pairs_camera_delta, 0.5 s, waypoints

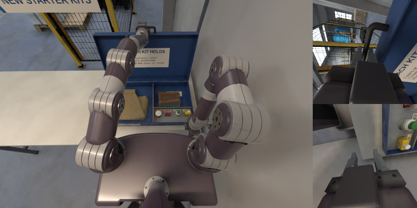R 209 173 791, 0 48 88, -1 -88 48, 50. L -82 -501 811, 0 -74 68, 0 68 74, 21. Base. Head 0 62. Camera 1747, 0 -47 -88

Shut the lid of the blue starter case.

R: position x=+0 y=+0 z=-1 rotation rx=+0.0 ry=+0.2 rz=+0.4 | L: position x=+1 y=+0 z=+1 grip=-11 | base forward=+0 left=+0 turn_left=+0.0 | head pan=-0.7 tilt=+0.1
